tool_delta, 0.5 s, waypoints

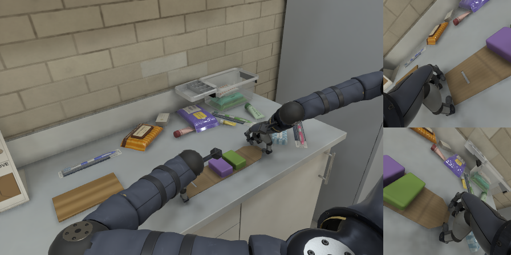R 209 596 796, -1 100 3, -56 -3 83, 28, tips 14 17 106, 16 76 107, 6 43 74, -10 40 66, -21 39 60. L -81 603 598, -1 100 2, 56 2 -83, 27, tips 14 -17 106, 16 -76 107, 6 -43 74, -10 -40 66, -22 -39 60. Base. Camera 600, -3 52 85, 100 6 0

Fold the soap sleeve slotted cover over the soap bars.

R512501472500500500501t505499500i500499500m500500500r500500500l500500500 L501500500500500500501t505501500i500500500m500500500r500500500l500500500 B500500500
